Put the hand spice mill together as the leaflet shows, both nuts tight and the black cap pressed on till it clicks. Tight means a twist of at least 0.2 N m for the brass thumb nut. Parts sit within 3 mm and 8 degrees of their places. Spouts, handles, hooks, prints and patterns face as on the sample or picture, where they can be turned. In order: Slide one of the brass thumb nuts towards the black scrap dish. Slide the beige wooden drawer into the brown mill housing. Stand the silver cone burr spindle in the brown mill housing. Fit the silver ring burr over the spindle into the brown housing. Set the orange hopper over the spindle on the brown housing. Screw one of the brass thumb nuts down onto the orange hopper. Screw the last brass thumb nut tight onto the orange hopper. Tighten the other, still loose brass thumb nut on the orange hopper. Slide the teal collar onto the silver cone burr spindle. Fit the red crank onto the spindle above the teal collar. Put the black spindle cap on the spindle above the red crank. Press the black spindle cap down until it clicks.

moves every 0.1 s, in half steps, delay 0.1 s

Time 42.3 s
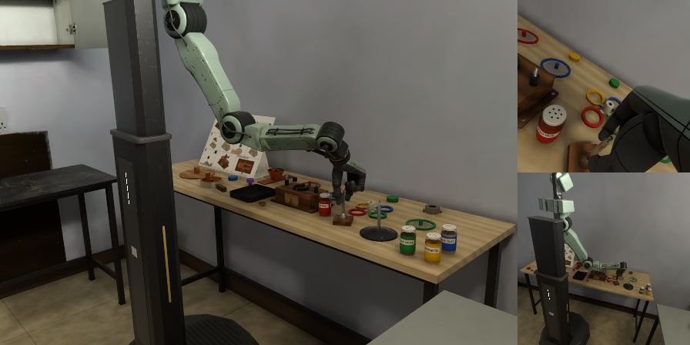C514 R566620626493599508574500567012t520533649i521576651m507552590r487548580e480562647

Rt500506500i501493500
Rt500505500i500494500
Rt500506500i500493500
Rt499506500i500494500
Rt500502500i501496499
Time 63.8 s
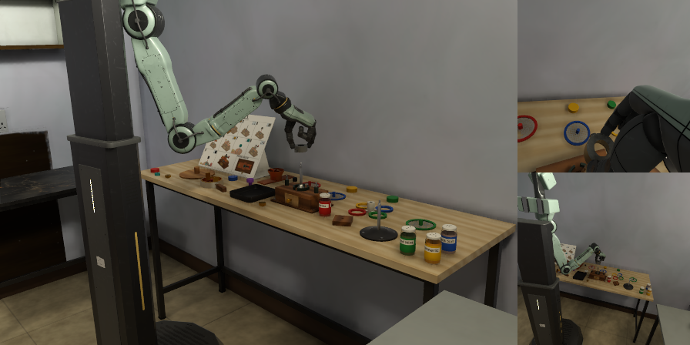C514 R536585680499597526600500503025t519526649i520585650m508554576r487552567e431573666

R497544501
R499546502
R500540500
R500530500
R498516499
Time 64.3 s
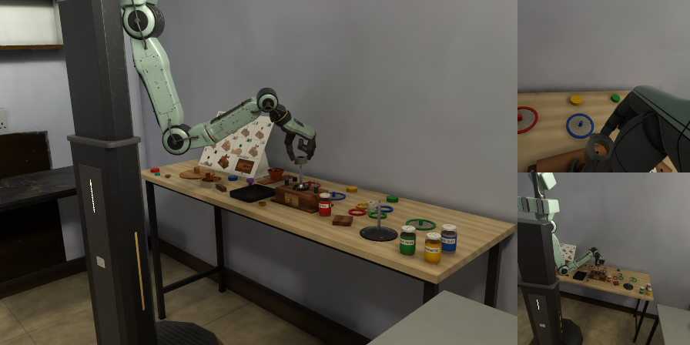C514 R535597680499597526600500503025t519525649i520585650m508554576r487552567e426574666

hold
hold
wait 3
R501498503
hold
hold
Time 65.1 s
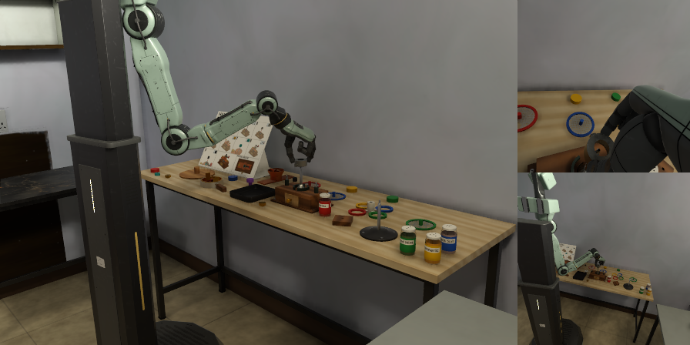C514 R535598680499597526600500503025t519525649i520585650m508554576r487552567e425574667

hold
R500506500500504500500
R501518498500508500500
R499532497
R500540500
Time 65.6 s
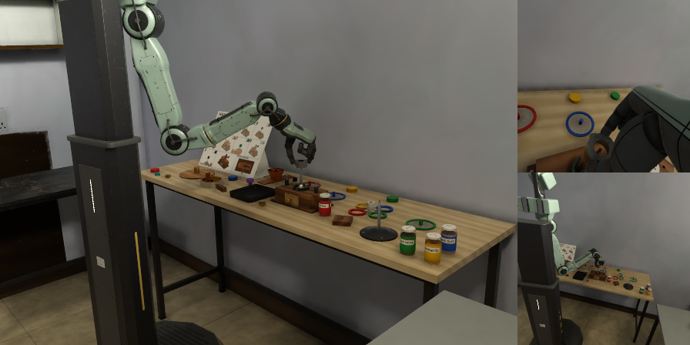C514 R535600680500597526600500500025t519525649i520585650m508554576r487552567e424574667

R500548500
R498548499
R498544499
R500536500
R500528500
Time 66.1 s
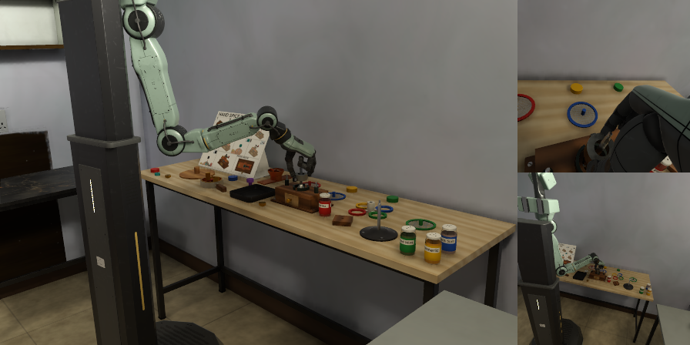C514 R535613680500597526600500500025t519525649i520585650m508554576r487552567e421575667

R500522500
R497518501
R497514501
R500512500
R500510500
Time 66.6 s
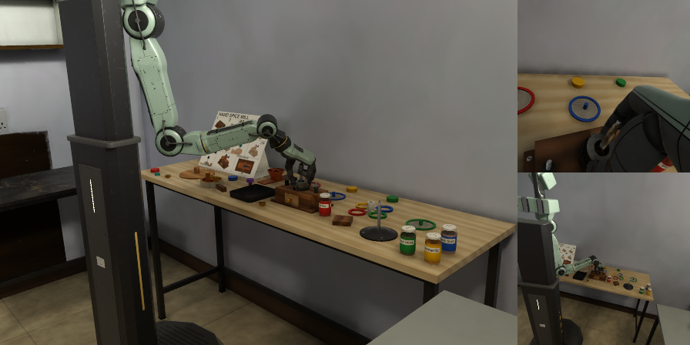C514 R535619680500597526600500500025t519525649i520585650m508554576r487552567e420575667

R500506500
hold
hold
R500504500t501514498i502488498
Rt500501500i500499500
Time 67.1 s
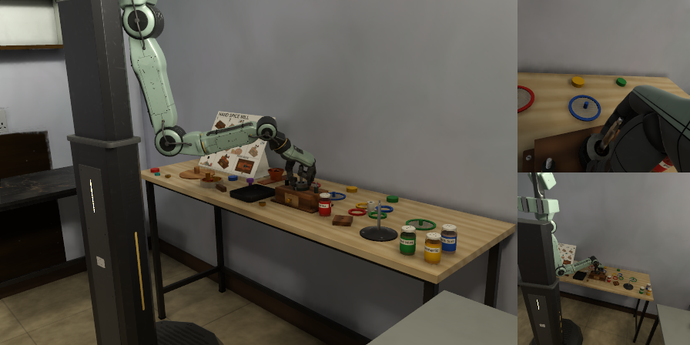C514 R535620680501597526600499500025t519525649i520584650m508554576r487552567e420575667

R500502500t500499500i500501500
hold
Ri500502500
Rt500500499i500501500
Rt500496500i500505500m500500501r500500501
Rt501493500i500508500m500499506r500498506
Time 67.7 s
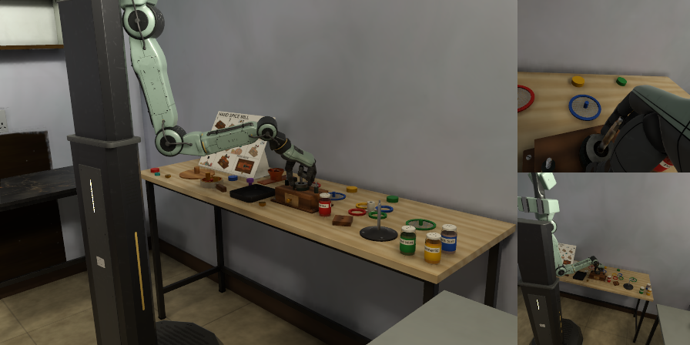C514 R535620680500597526600500499029t519522649i520587650m508554576r487552567e420575667

Rt501491500i500511500m500499507r500497508
R500496500t501491500i500511500m500500507r500497508
R500476500t500490500i500511500m500500507r500499506
R500452500t500491500i500510500m500499506r500500504
R500426500m500499504r500500503
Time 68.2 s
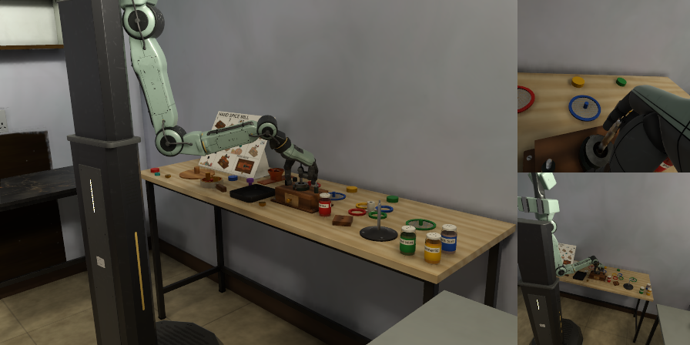C514 R535618680500597526600500499048t520510649i520602650m508553585r487548577e420575667

R499408502
R497404512500492500500m500500501r500500501
R495414527500484500500
R489448555498474499500
R486484579497466498500
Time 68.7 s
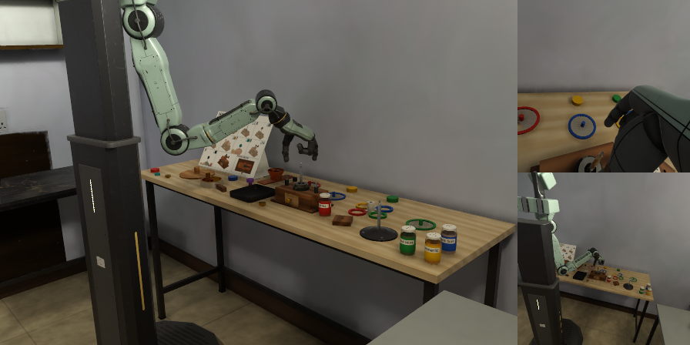C514 R535595683500597525600499505057t520504649i520608650m508552589r487548580e426574667

R485510585497464498500
R483518579498464499500
R485522573498464499500
R487522570499464497500
R486522567499464497500
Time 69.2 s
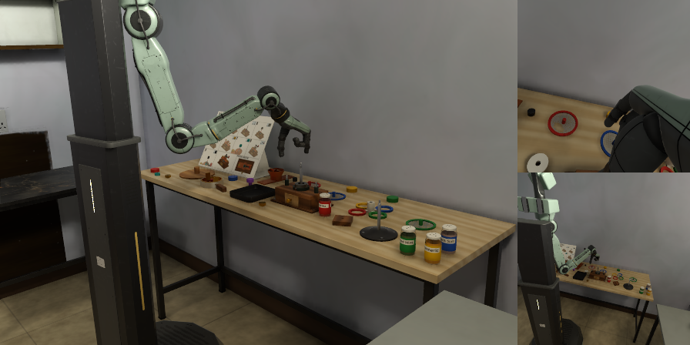C514 R530596704494598521593498537057t520504649i520608650m508552589r487548580e428574670

R487520565498464496500
R487520565498464496500
R487520565499464497500
R486520564498464499500
R487520563497464498500
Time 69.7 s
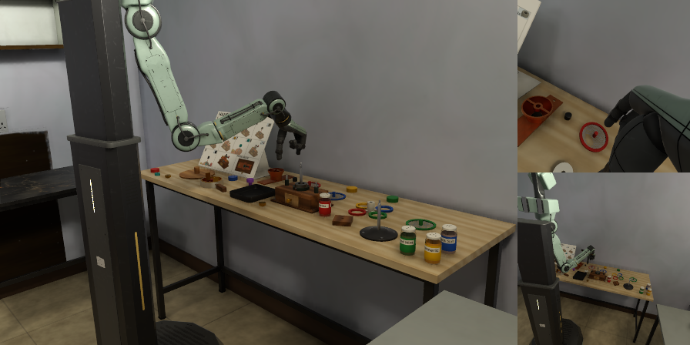C514 R526602722490598515574497567057t520504649i520608650m508552589r487548580e432572674

R487520565498466496500
R486520567499466497500
R486520567499464497500
R485520569498464496500
R483522572498464496500
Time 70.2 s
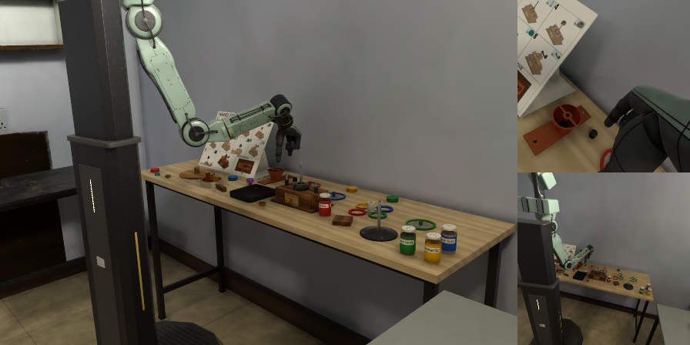C514 R522608740488599508547498588057t520504649i520608650m508552589r487548580e439570680

R484524575498466499500
R483524579498468499500
R483524579499470497500
R486520564499476497500
R490512546499486497500
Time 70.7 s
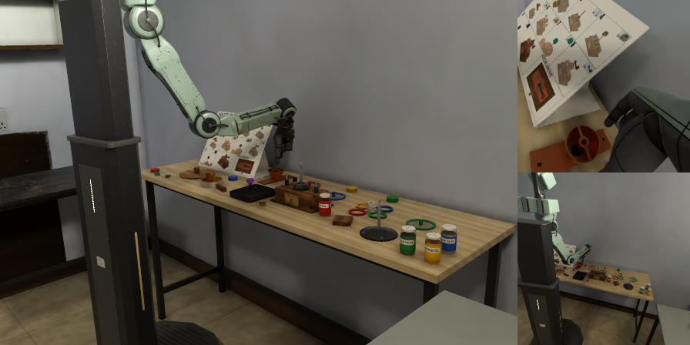C514 R518615762489599502515500599057t520504649i520608650m508552589r487548580e448564691

R495506523
R497502505
hold
hold
R496520495
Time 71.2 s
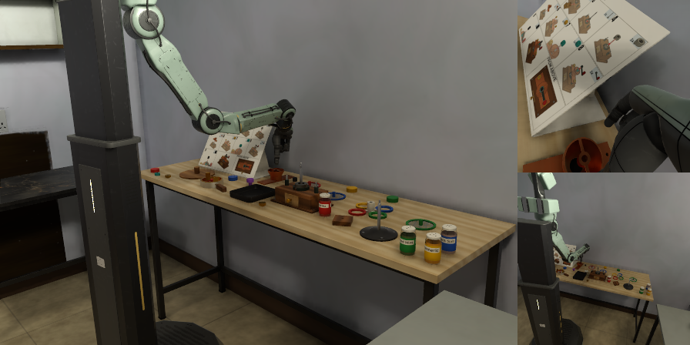C514 R516617768490599501509500600057t520504649i520608650m508552589r487548580e450562694

R491538492
R491544492
R493540496
R498532499
R500524500
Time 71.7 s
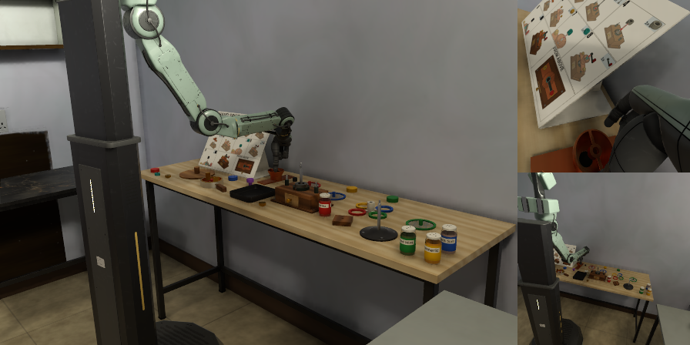C514 R515626766490599501509500600057t520504649i520608650m508552589r487548580e448563693

R500512500
hold
hold
Rt500501500i500498500
Rt500505500i500495500
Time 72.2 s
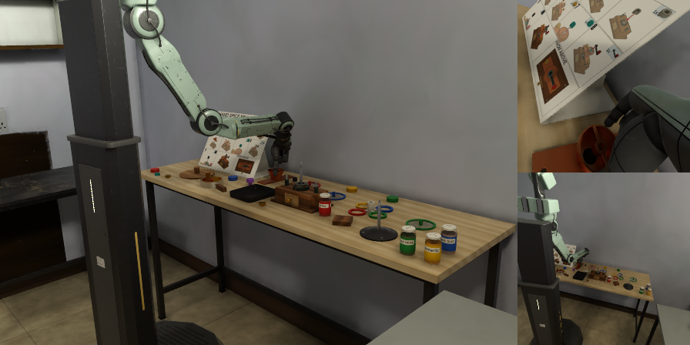C514 R514629766490599501509500600057t520504649i520608650m508552589r487548580e448563693

Ri500495500
Rt500504500i500495500
Rt500504500i500495500
Rt500504500i500495500
Rt500504500i500499500
Rt500504500i500495500
Rt500514499i501485499m500500497r500501497
Rt501523498i502475498m500500496r500500496
Rt502526497i503474497
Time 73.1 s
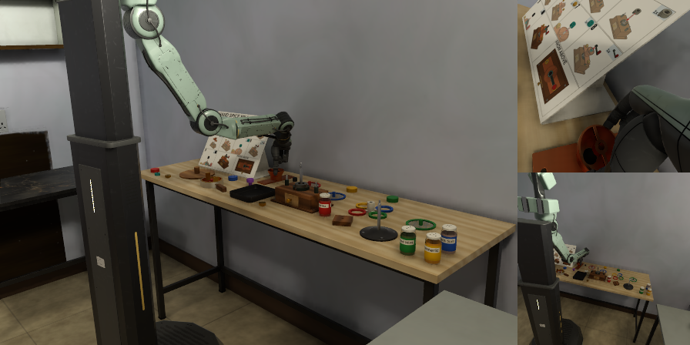C514 R514629766490599501509500600046t520511649i519600650m508552589r487548579e448563693

Rt502528496i503473496m500500496r500500497
Rm500500496r500500497
Rm500500496r500500497
Ri503473496m500500496r500501497
R500496500m500500496r500501497
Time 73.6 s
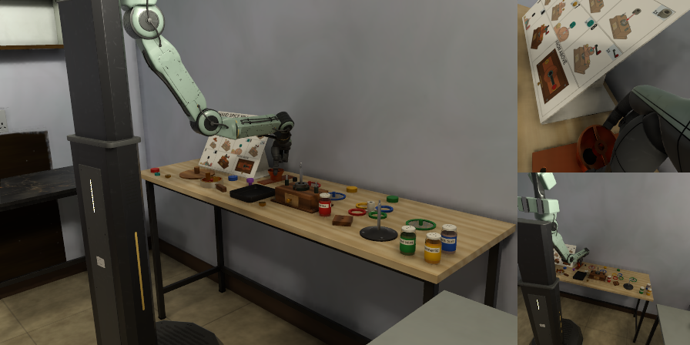C514 R515629766490599501509500600044t520512649i520598650m508553582r487548573e448563693

R500478496499504502500
R503456488500510500500m500501497r500501497
R508440465500520500500
R513434442500530500500
R517438428500534500500m500501499r500502498
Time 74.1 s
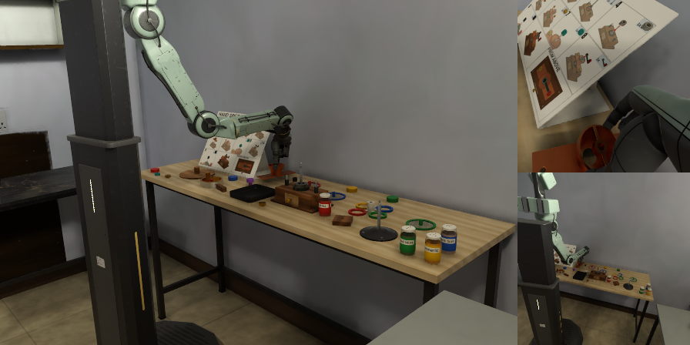C514 R515621763490599502518500598045t520512649i520598650m508553577r487550569e445565690

R517450424499536502500
R517458424499538502500
R519464425500538500500
R518466426500538500500
R517466428499538502500
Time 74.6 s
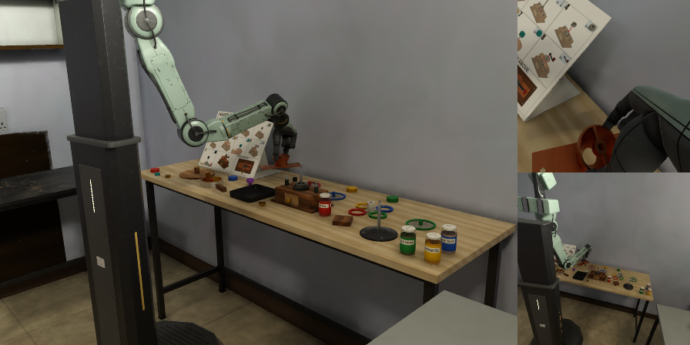C514 R520607742491599506551499586045t520512649i520598650m508554576r486552567e436571680

R516468430497536501500
R516470432497536501500
R516468432498538499500
R515468431500538500500
R516466430499536502500
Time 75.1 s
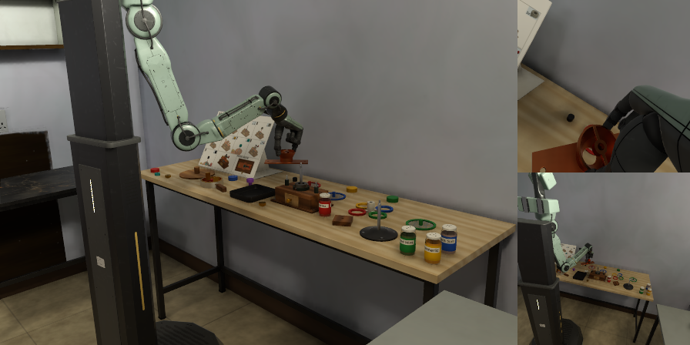C514 R525599723494599509578500562045t520512649i520598650m508554576r486552567e430573675

R519466429497536501500
R519468429497538501500
R517466428498538499500
R518464422498538499500
R519466417499538502500
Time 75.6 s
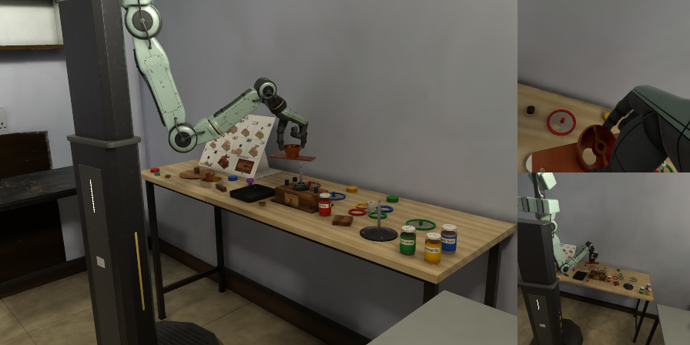C514 R530589703497599510595500531045t520512649i520598650m508554576r486552567e429573672

R521474410499536502500
R522490408498534499500
R515526434498524499500
R507560469497512501500
R501564491
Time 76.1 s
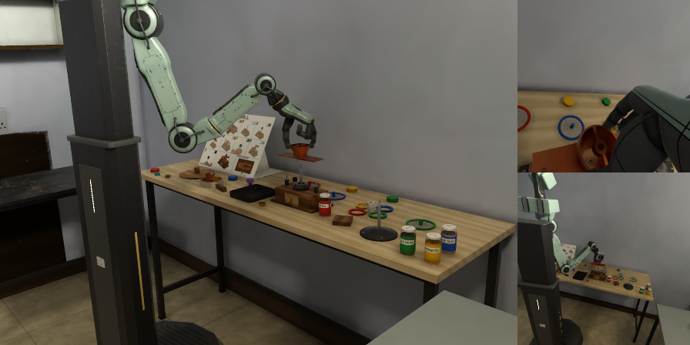C514 R535587681500599511600500500045t520512649i520598650m508554576r486552567e430573669

R500548500
R502524501
R500506500
hold
hold
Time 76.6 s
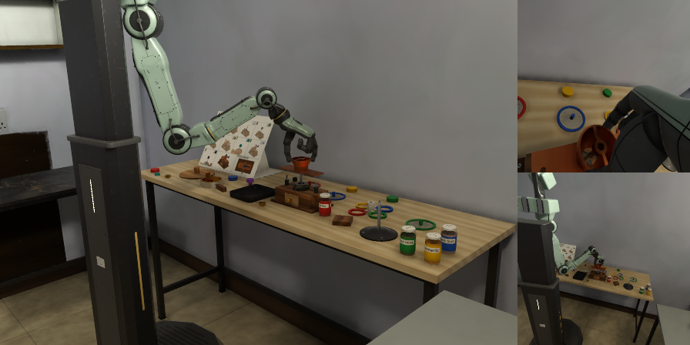C514 R535597680500599510600500498045t520512649i520598650m508554576r486552567e426574669

R499500502
R499502502
R500506500
R500510500
R500512500
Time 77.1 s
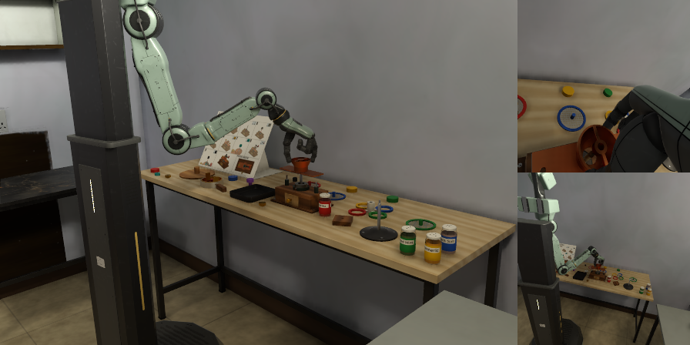C514 R535598680500599510600500498045t520512649i520598650m508554576r486552567e425574669

R500512500
R500514500
R500514500
R500512500
R498510499
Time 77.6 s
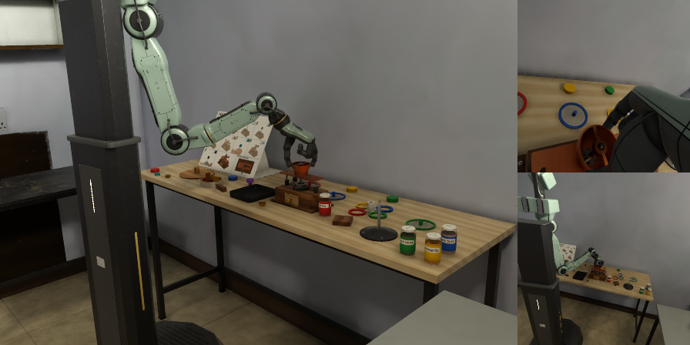C514 R535603680500599510600500498045t520512649i520598650m508554576r486552567e424575669

R498510499
R499510502
R499512502
R499514502
R497514501
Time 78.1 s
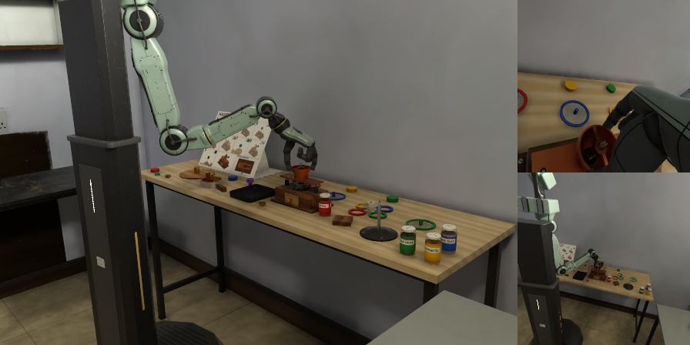C514 R535606680500599510600500498045t520512649i520598650m508554576r486552567e423575669

R499512502
R500508500
hold
hold
hold
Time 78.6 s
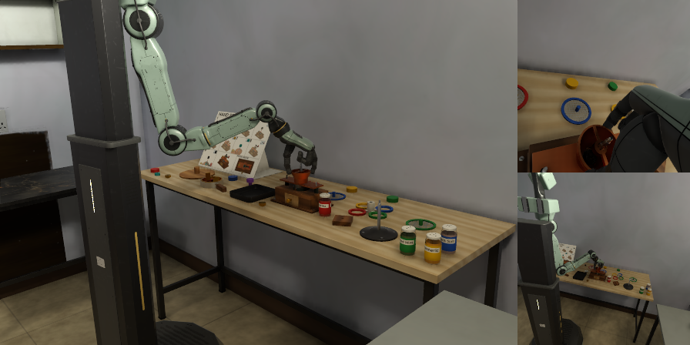C514 R535609680500599510600500498047t520511649i520599650m508554576r486552567e422575669

Rt500514499i501486499
Rt500501500i500499500
Rt500499500i500501500
hold
Rt501500500i500501500
Rt500499500
Rt500496500i500504500m500500501r500500501
Rt500494500i500506500m500499506r500498505
Rt500496500i500505500m500499507r500496508
Ri500502500m500500507r500497508
Rt499500500m500500507r500499506
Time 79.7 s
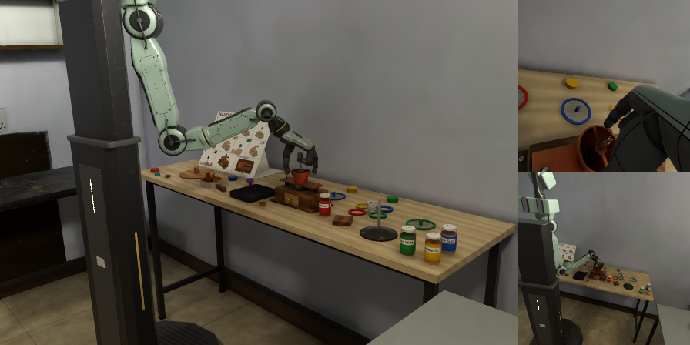C514 R535609680500599510600500498056t520505649i520606650m508553581r487550572e422575669

R499498502t500501500m500499506r500500505
R499494502t500501500m500499504
R500488500
R500478500m500500501
R500466500
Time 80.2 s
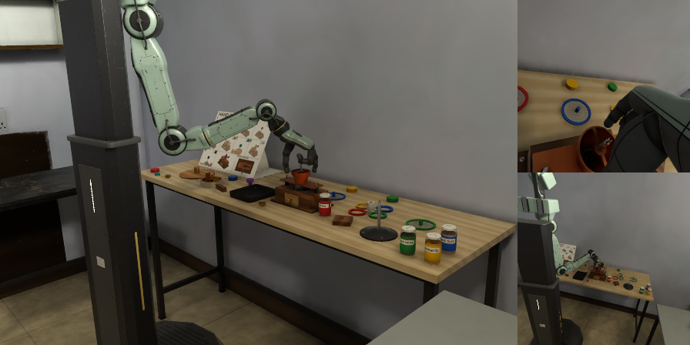C514 R535608680500599510600500498055t520505649i520607650m508553589r487549579e422575669

R500462500
R500462500
R500472500
hold
hold
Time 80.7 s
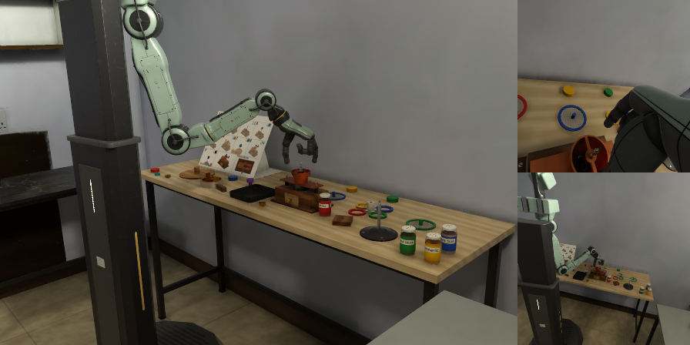C514 R535598680500599510600500498055t520505649i520607650m508553589r487549580e425574669

hold
R495476504500490500500t500504500i500497500
R487456509500480500500t500507500i500494500
R473460521499472497500t500510500i500491500
R457476534499466497500t500511500i500490500
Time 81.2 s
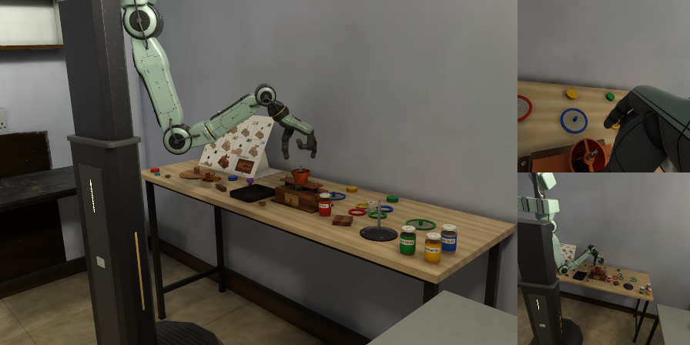C514 R534593681500600510600500506050t520509649i520604650m508553589r487549580e426574668

R451490540498462499500t500511500i500489500
R452498538498462499500t500510500i500489500
R454504535500464500500t500509500i500489500
R457506534500464500500t500503500i500495500
R460508534500462500500t500502500i500496500
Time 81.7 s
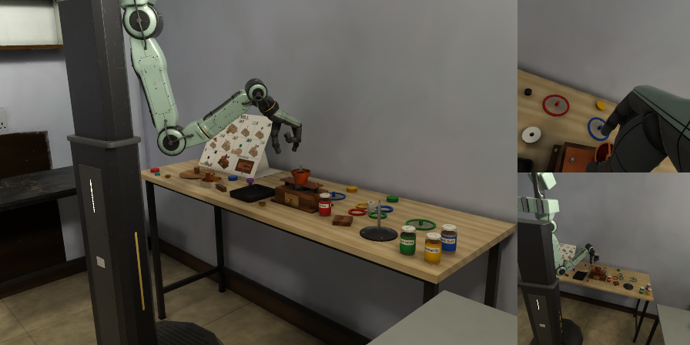C514 R521590691499600508592498539026t520525649i520587650m508553589r487549580e420575669

R461510532498462499500t500503500
R459508531498462499500t500503499i500494499
R459508531500464500500t500501500i500499500
R462508530500464500500t500501500i500501500
R462508530498464499500
